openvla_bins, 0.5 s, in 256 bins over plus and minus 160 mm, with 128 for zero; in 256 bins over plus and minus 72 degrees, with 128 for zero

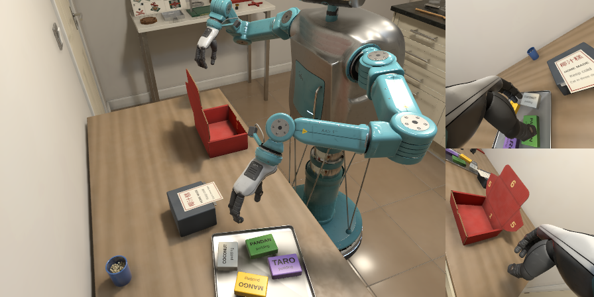R -58 -347 1358, 6 78 62, -71 47 -52, 27, tips 15 26 125, 21 68 126, 4 68 125. L 63 147 844, 6 78 62, 68 -49 55, 63, tips 15 -8 124, 21 -86 125, 4 -86 125. Base. Camera 769, -6 -78 -62

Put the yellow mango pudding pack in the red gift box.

128 128 128 128 128 128 71 128 128 128 128 128 128 128 128 128 130 214 66 125 91 98 168 128 128 128 128 128 128 128 128 128 128 128 128
